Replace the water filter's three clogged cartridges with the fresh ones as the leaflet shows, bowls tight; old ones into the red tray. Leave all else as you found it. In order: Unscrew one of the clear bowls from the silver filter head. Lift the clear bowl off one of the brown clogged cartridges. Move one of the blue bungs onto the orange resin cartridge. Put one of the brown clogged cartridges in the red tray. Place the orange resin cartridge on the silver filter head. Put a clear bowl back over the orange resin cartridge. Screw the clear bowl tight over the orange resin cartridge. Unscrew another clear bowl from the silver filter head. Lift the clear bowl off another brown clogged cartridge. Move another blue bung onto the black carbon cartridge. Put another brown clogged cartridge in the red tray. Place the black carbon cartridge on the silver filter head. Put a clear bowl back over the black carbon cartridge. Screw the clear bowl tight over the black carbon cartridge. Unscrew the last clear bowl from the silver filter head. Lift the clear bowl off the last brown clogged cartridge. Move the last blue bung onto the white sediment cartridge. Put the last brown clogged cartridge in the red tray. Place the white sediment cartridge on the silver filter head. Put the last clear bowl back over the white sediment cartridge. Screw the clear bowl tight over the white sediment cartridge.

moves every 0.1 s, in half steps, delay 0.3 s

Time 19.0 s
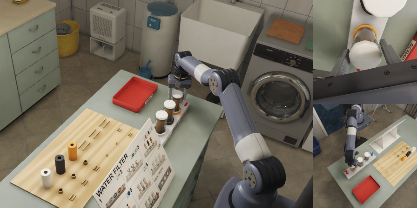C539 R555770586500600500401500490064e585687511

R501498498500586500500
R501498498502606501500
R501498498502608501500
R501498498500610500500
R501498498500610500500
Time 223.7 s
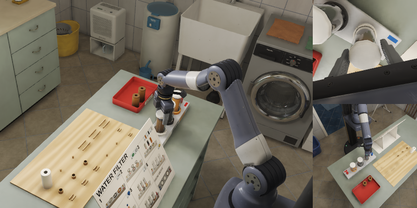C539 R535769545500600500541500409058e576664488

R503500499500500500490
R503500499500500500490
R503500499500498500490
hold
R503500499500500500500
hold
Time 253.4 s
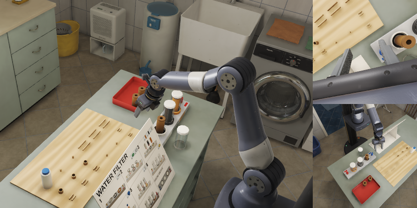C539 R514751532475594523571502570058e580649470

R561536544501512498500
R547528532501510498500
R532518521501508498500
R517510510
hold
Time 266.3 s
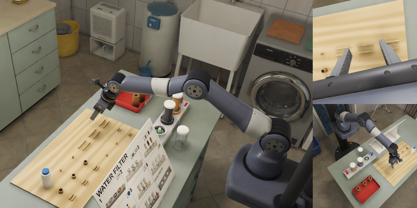C539 R458768542458590513531500595060e560690509

hold
hold
B500506500
B500515500
B500526500
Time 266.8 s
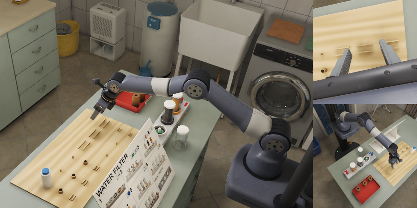C539 R459768543458590513531500595060e560690509

B500537500
B500546500
B500553500
B501559500
B501564500
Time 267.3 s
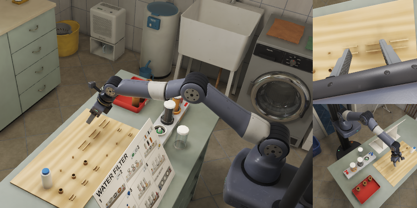C539 R453768531458590513531500595060e553690495

B500567500
B500566500
B500565501
B500563501
B501558500
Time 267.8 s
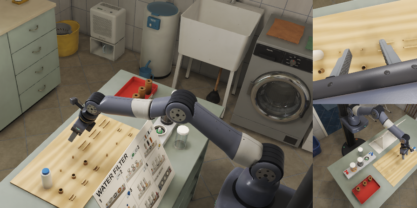C539 R438768500458590514531500595060e538690464

B501551500
B500543500
B500534500
B500524500
B500512500
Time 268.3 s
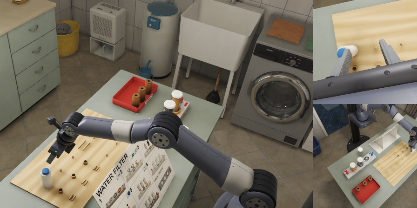C539 R425768472458590514530500595060e525690437

hold
hold
hold
hold
R501504494
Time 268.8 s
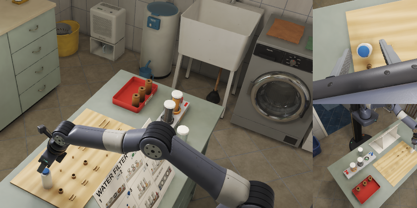C539 R421768465458590513531500595060e523690432

R499514488
R500530487
R500542491
R502550496
R503548499
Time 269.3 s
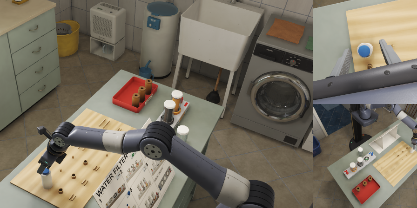C539 R421770463458590513530500595060e522691431

R504540500
R502526501
R502512501
hold
hold
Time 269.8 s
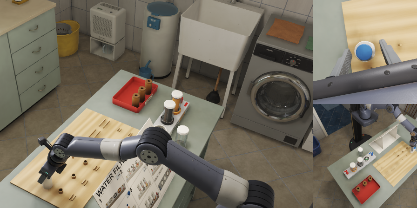C539 R421782462458590513530500595060e520697431

R502498501500500500460
R502498501500500500460
R503498499500500500460
R503498499500500500460
R502498501500500500460
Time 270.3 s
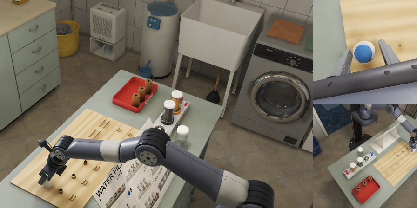C539 R421784462459590513530500595044e519698431

hold
hold
hold
R503482499
R504464502
R505438504
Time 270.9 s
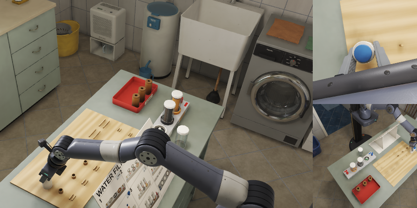C539 R420784462459590513530500595037e519698431

R508428510500502500500
R523428537500506500500
R540444567500512500500
R551462590498516499500
R554480593498516499500
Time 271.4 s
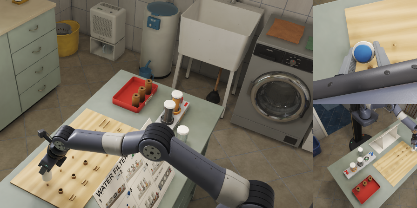C539 R423769465459590515532500595037e523689432

R555488596500516500500
R557486597500516500500
R557486597500516500500
R555488596501516498500
R556486594501518498500
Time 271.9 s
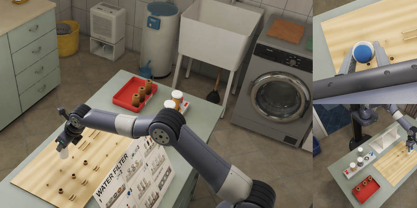C539 R437763491462590519546501589037e531683442

R560486596502518501500
R563486593502516501500
R566488590500516500500
R569488585500518500500
R574490583500518500500
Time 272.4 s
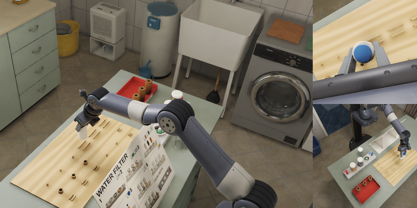C539 R454759519466590526560500580037e538683453

R580488579502518501500
R585488574502518501500
R587488569500516500500
R590490563500516500500
R595492557500518500500
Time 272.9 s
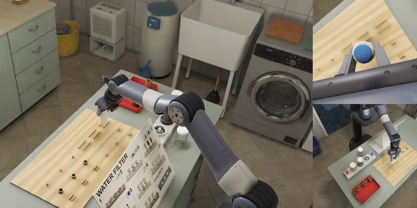C539 R473757539470590531572500570037e547681462

R602490547500518500500
R604492528501516498500
R606492514501516498500
R608496495500516500500
R610498480500514500500
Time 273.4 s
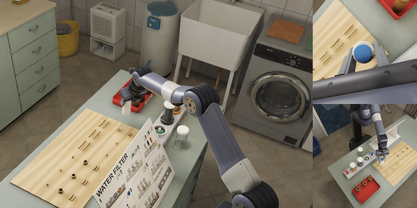C539 R499755553475590535582500558037e559674467

R608498470500514500500
R600502469500512500500
R581524473500510500500
R552544482
R526548492499502497500
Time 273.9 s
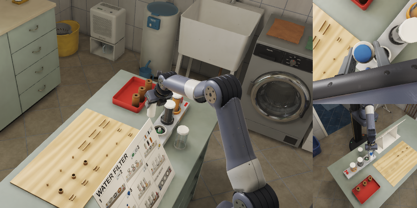C539 R527755548479590539589501546037e573659461

R509538495
R501520498500502500500
hold
hold
R501498498
